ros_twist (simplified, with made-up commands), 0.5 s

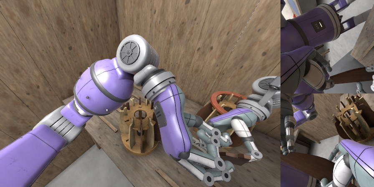R 233 -211 281, -88 38 -28, 47 75 -47, 34, tips 14 14 112, 15 80 113, 6 45 63, -10 43 56. L 215 -143 366, -31 -90 -29, 84 -41 35, 20, tips 15 -29 125, 24 -64 126, 6 -64 125, -10 -40 66. Base. Camera 147 -4 558, 77 -4 -64, -5 -100 0

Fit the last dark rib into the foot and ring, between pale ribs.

right_twist: {linear: {x: 0.000, y: 0.000, z: 0.000}, angular: {x: 0.00, y: 0.00, z: 0.00}}
right_gripper: {position: 0.019}
right_thumb: {thumb_x: 0.003, thumb_y: 0.002, thumb_z: 0.000}
right_index: {index_x: 0.000, index_y: 0.000, index_z: -0.002}
right_middle: {middle_x: 0.000, middle_y: 0.000, middle_z: 0.000}
right_ring: {ring_x: 0.000, ring_y: 0.000, ring_z: 0.000}
left_twist: {linear: {x: -0.008, y: -0.036, z: -0.009}, angular: {x: 0.00, y: 0.00, z: 0.00}}
left_gripper: {position: 0.000}
left_thumb: {thumb_x: 0.000, thumb_y: -0.020, thumb_z: 0.000}
left_index: {index_x: 0.000, index_y: 0.020, index_z: 0.000}
left_middle: {middle_x: 0.000, middle_y: 0.016, middle_z: 0.000}
left_ring: {ring_x: 0.000, ring_y: 0.000, ring_z: 0.000}
cmd_vel: {linear: {x: 0.000, y: 0.000}, angular: {z: 0.000}}
